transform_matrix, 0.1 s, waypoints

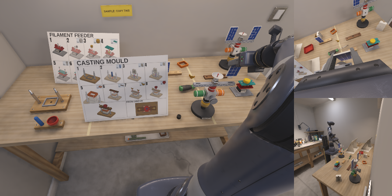R 491 -269 1177, 75 -4 -66, -5 -100 0, 47. Base. Head -5 47. Camera 19 146 1510, 68 -6 -73, -9 -100 0
matrix: 0.658 -0.051 0.751 0.491 -0.032 -0.999 -0.040 -0.269 0.752 0.002 -0.659 1.177; gripper: 0.047
base: 0.000 0.000 0.000
head: -0.087 0.820

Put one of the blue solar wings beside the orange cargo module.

matrix: 0.653 -0.053 0.755 0.477 -0.036 -0.999 -0.039 -0.268 0.756 -0.001 -0.654 1.181; gripper: 0.037
head: -0.073 0.818
